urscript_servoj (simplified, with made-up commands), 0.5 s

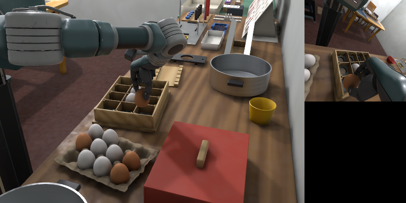R joints 102 24 -108 84 -40 78 86, 471 18 127, 0 0 -100, -80 60 0, 19, tips 15 24 124, 15 72 125, 7 45 63, -10 42 56, -22 42 51. Torso joints 662. Base. Camera 751 -740 566, -27 82 -50, 95 31 0
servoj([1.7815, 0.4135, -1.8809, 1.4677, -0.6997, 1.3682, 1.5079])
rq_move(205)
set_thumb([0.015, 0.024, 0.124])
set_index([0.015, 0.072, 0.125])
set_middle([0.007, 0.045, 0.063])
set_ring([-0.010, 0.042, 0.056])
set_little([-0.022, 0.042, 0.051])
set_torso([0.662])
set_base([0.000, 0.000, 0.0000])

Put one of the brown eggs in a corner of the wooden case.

servoj([1.7488, 0.3504, -1.8939, 1.4385, -0.7009, 1.3051, 1.5220])
rq_move(246)
set_thumb([0.017, 0.048, 0.117])
set_index([0.018, 0.049, 0.119])
set_ring([-0.010, 0.044, 0.055])
set_little([-0.021, 0.041, 0.051])
set_base([0.000, 0.000, 0.0001])
